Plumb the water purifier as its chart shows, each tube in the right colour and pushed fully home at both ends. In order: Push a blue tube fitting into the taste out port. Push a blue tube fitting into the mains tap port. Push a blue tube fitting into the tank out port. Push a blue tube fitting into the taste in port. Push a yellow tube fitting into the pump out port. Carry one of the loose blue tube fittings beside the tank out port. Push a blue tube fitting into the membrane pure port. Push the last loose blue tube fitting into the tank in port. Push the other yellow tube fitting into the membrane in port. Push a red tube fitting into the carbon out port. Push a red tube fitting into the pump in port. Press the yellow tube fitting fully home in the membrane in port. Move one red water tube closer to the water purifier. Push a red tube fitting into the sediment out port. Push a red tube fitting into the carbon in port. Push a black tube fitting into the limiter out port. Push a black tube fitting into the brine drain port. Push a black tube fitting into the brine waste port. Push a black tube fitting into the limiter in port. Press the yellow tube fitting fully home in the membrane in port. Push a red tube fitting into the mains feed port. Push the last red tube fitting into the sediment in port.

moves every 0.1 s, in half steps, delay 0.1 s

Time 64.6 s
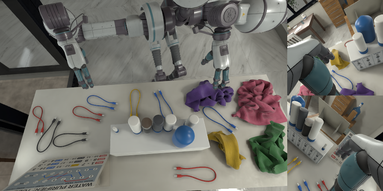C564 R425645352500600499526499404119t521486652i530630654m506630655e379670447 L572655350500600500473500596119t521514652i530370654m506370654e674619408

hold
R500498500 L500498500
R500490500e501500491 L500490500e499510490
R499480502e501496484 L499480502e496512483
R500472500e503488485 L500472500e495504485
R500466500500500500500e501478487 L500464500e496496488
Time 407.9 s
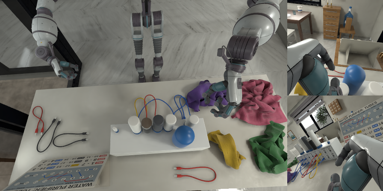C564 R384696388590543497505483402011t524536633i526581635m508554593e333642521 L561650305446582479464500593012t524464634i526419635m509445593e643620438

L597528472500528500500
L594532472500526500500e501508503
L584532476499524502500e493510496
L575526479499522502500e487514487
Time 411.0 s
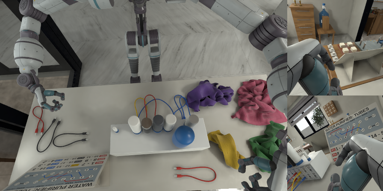C564 R371696333590543496503483401011t524536633i526581635m508554593e323642467 L578661237442582500499499600012t524464634i526419635m509445593e629624377

B517496499
hold
hold
hold
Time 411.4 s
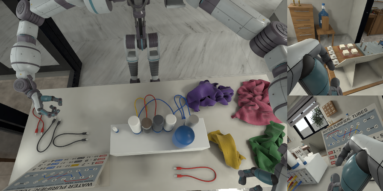C564 R370696329590543495503483402011t524536633i526581635m508554593e322642463 L577660233442582500499500600012t524464634i526419635m509445593e628624372

hold
hold
hold
hold
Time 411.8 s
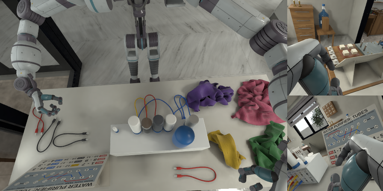C564 R370696329590543495503483402011t524536633i526581635m508554593e323642463 L577661233442582500499500600012t524464634i526419635m509445593e628624373

hold
hold
hold
L512512493
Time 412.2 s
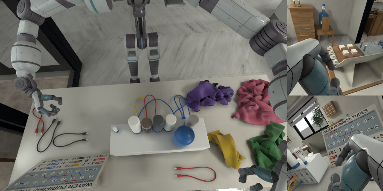C564 R370696330590543495503483402011t524536633i526581635m508554593e323642463 L577660234442582499499500600012t524464634i526419635m509445593e628624373

L524526489500498500500
L520550491
L509574497
L501594498
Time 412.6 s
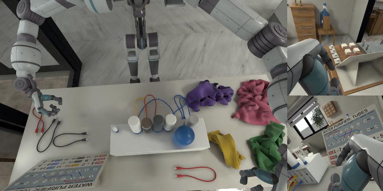C564 R370696329590543495503483402011t524536633i526581635m508554593e323642463 L581667232442582499498500600012t524464634i526419635m509445593e627626372

L501600498e487538501
L501604498
L500604500
L497606501500498500500
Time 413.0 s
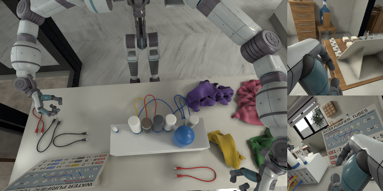C564 R370696329590543495503483402011t524536633i526581635m508554593e322642463 L581689232442582499499500600012t524464634i526419635m509445593e624635372

L500604500
L500604500e468542491
L501604498
L499594497
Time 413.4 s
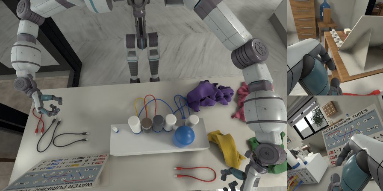C564 R370695329590543495503483402011t524536633i526581635m508554593e322642463 L581714232442582499498500600012t524464634i526419635m509445593e615648370

L500588500
L500568500
L500550500
L499526502
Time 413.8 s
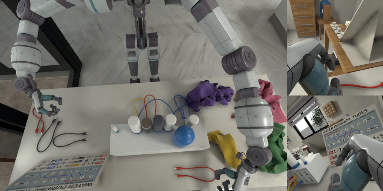C564 R370696329590543495503483402011t524536633i526581635m508554593e323642463 L581728232442581499498500600012t524464634i526419635m509445593e609654368

L500508500
hold
hold
L488510500500506500500
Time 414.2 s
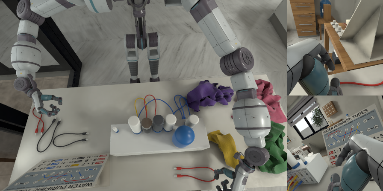C564 R370696330590543495503483402011t524536633i526581635m508554593e323642463 L581730232442582499498500600012t524464634i526419635m509445593e607655367

L474520500500512500500
L464532501501516498500
L467536500499516497500
L474534500498510499500
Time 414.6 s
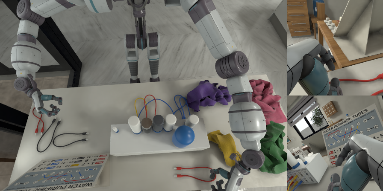C564 R370696329590543495503483402011t524536633i526581635m508554593e323642463 L575736232443582505508500600012t524464634i526419635m509445593e598657362

L483532501500506500500
L492524502
L497518501
L502518501
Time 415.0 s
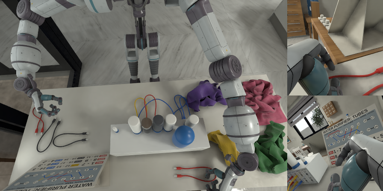C564 R370696329590543495503483402011t524536633i526581635m508554593e323642463 L572741233443582506511500599012t524464634i526419635m509445593e592658359

L500516500
hold
Lt499500500
hold
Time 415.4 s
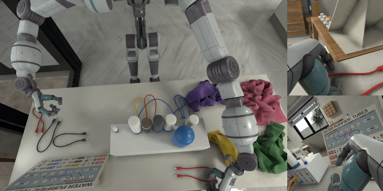C564 R370696330590543495503483402011t524536633i526581635m508554593e323642463 L572743233443582506511500599011t525464633i526419635m509445593e589658357

hold
L498506499t499498500i500503500
L499504497t499496500i500505500
Lt499496501
Li501505500
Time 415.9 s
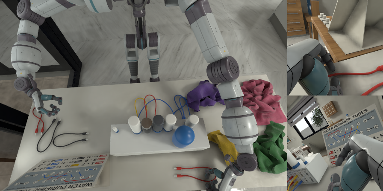C564 R370696330590543495503483402011t524536633i526581635m508554593e323642463 L572743233443582507511500599008t525462632i526423635m509445593e589658357

L498502499i501505500
Lt499498500i501505500
Lt499497500i500505500
Lt499496500i500505500
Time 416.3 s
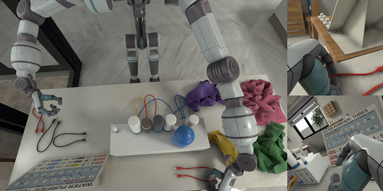C564 R370696330590543495503483402011t524536633i526581635m508554593e323642463 L572743232443582507511500599002t525460633i527429635m509445593e589658357

Lt499496500i500505500
Lt499496500
Lt499496500i500505499
Lt499496500i501505499
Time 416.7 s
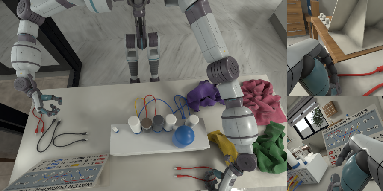C564 R370696330590543495503483402011t524536633i526581635m508554593e323642463 L572743232443582506511500599000t525456633i528434636m509445593e589658357

Lt500495500
Lt499499499i500501499
Lt501490495i502510494m500500498
L500502500t502482490i504517488m500501496
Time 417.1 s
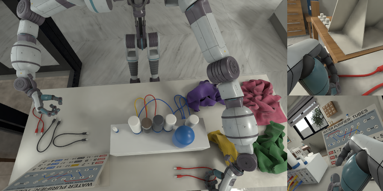C564 R370696330590543495503483402011t524536633i526581635m508554593e323642463 L572743232443582506511500599000t525455634i528435636m509445593e589658357

L502492501t503477487i505521485
L502480501m500500496
L502466501t502479488i504520486m500500496e540490516
L499458502t502482490i504517489m500500496
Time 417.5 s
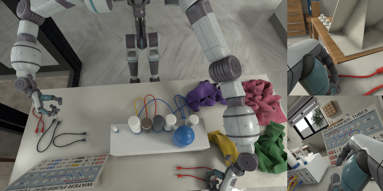C564 R370696329590543495503483402011t524536633i526581635m508554593e323642463 L572739232443582506511500599000t525454634i528436636m509446587e594658360

L500446500t501486493i503513492m500500496
L500438500t501485492i503514491m500500496
L502424501t502483491i504516489m500500496
L501416503t502481489i504518487m500500496
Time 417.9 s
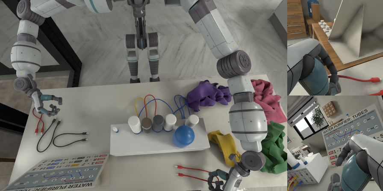C564 R370696329590543495503483402011t524536633i526581635m508554593e323642463 L572728232444582506511500599000t525454634i528435636m509446583e602655363

L499404502t503479487i505520485m500499497e548456514
L499398502t503477486i505522484e546450510
L500392500m500499499
L502396501m500499499
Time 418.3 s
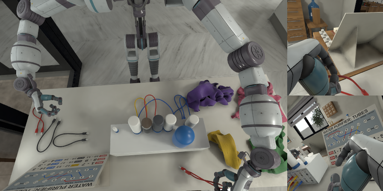C564 R370695329590543495503483402011t524536633i526581635m508554593e323642463 L572707232444582506510500599000t525454634i528436636m509445579e612646367

L500392500t503476486
L500392500
L500392500e524448499
L499392502i505522483
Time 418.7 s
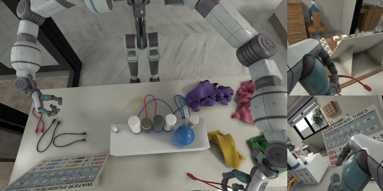C564 R370696329590543495503483402011t524536633i526581635m508554593e323642463 L572684232443582506510500599000t525454634i528436636m509444578e619637368

L502392501
L499394502
L500392500t503478486i505521484e509452494
L500392500t502482489i504518487m500500499e506450490
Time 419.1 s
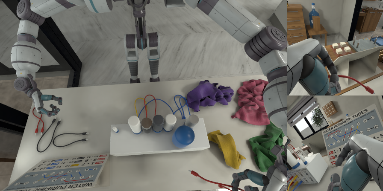C564 R370696329590543495503483402011t524536633i526581635m508554593e323642463 L572658232443582506510500599000t525454634i528436636m509444578e624624368

L499392502t501485492i503514491e504450491
L499394502t501488493i503512492e500452488
L500390500500502500500e497452486
L500394500e494452484
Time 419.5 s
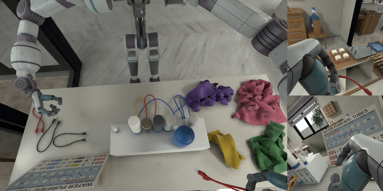C564 R370696329590543495503483402011t524536633i526581635m508554593e323642463 L572638233443582506510500599000t525454634i528435637m509444578e624616367

L500396500m500500501e493452486
L499390502e491448485
L496392502e488448485
L492396505
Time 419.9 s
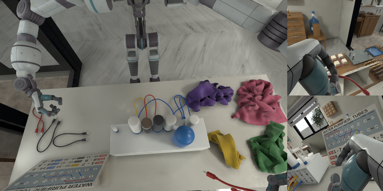C564 R370696329590543495503483402011t524536633i526581635m508554593e323642463 L572615233443582506511500599000t525454634i528436637m509444578e623606364

L481398511
L466404519
L447418530501498498500
L432434539e508470510
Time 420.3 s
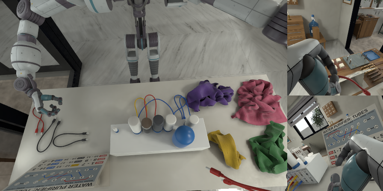C564 R370696329590543495503483402011t524536633i526581635m508554593e323642463 L567594235443582506510500599000t525454634i528436637m509444578e621597361

L420454546500498500500t501486492i503513491e514480516
L413472551500498500500t501484491i503515489
L410488551500498500500t502482490i504517488
L410498551502496501500t502480488i504519486
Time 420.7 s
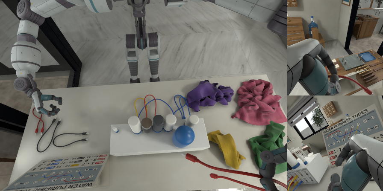C564 R370696330590543495503483402011t524536633i526581635m508554593e323642463 L549585245444583504508500600000t525454634i528436636m509444578e623592364

L409500553t502478487i504520485
L409498553502498501500t503476485i505522483e502494504
L413500551e500490500
L419500545499498502500
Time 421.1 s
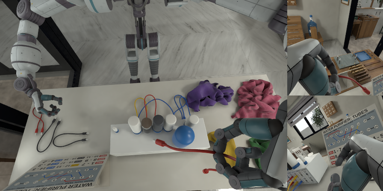C564 R370696329590543495503483402011t524536633i526581635m508554593e323642463 L530585256443582503505500600000t525454634i528436636m509444578e624592365

L429502540500498500500
L437498535
L447498530502498501500
L456502524
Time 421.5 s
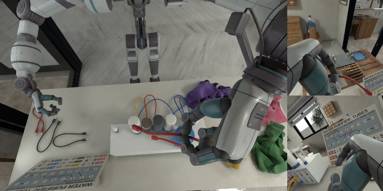C564 R370696329590543495503483402011t524536633i526581635m508554593e322642463 L515585265443582502504500600000t525454634i528436636m509444578e623590363

L466500519t503478486i505521484
L473500516t502481489i504517487m500500499
Lt501485492i503514491m500499498
L496500502t501488493i503512492
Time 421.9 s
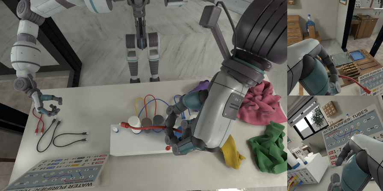C564 R370696329590543495503483402011t524536633i526581635m508554593e322642463 L508585269443582502503500600000t525454634i528436636m509444577e621590362

Lm499500500
Lm500501501
hold
Lm500500501
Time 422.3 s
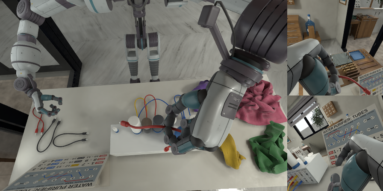C564 R370696329590543495503483402011t524536633i526581635m508554593e322642463 L508585269443582502503500600000t525454634i528436637m509444578e621590362

hold
hold
B496498500
B487493500
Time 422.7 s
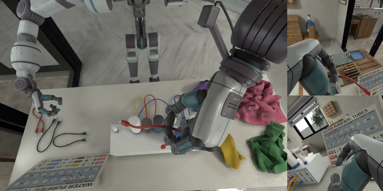C564 R370696330590543495503483402011t524536633i526581635m508554593e322642464 L508585269443582502503499600000t525454634i528436637m509444578e620590362

B475487500
B465482500
B456477500
B449473500
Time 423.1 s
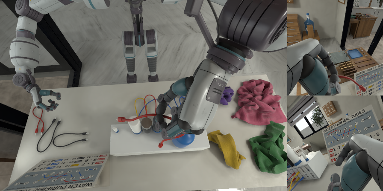C564 R362696343590543495503483402011t524536633i526581635m508554593e315642477 L500585282443582503504499600000t525454634i528436637m509444578e613590375

L497498505498498499500 B444471500
Le502494504 B442470500
L500500500 B442470500
B445471500
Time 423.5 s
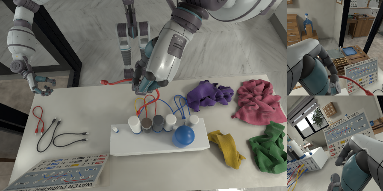C564 R350696364590543495503483402011t524536633i526581635m508554593e305642495 L488585304443582501503500600000t525454634i528436637m509444578e603590394

B449473500
B455476500
B463481500
B473486500
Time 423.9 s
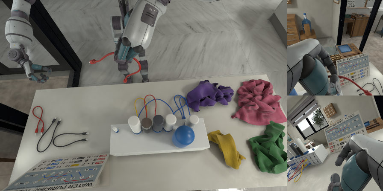C564 R337696388590543495503482402011t524536633i526581635m508554593e290642521 L474584327443582501503500600000t525454634i528436637m509444578e588589419

B484492500
hold
hold
hold
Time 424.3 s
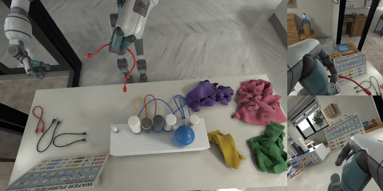C564 R335696392590543495503482402011t524536633i526581635m508554593e288642525 L472584331443582501503501600000t525454634i528436637m509444578e586589424

hold
hold
hold
hold
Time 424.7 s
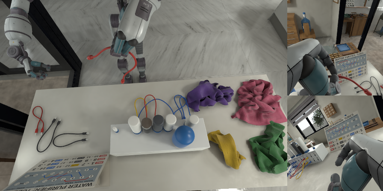C564 R336696391590543495503483402011t524536633i526581635m508554593e288642524 L473585330443582502503500600000t525454634i528436637m509444578e586589423

hold
hold
hold
hold
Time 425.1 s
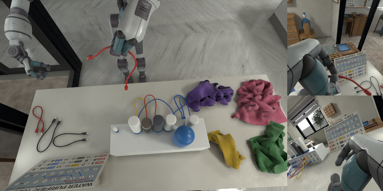C564 R336696391590543495503483402011t524536633i526581635m508554593e288642524 L473585330443582502503500600000t525454634i528436637m509444578e586589423

hold
hold
hold
L501502510
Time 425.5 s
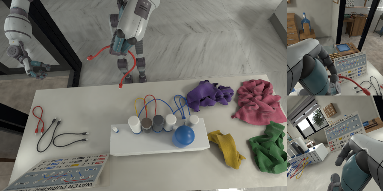C564 R335696391590543495503483402011t524536633i526581635m508554593e288642524 L473585330443582501503500600000t525454634i528436637m509444578e586589423

L500502522
L498500537500498500500
L495500544
L491506554500498500500
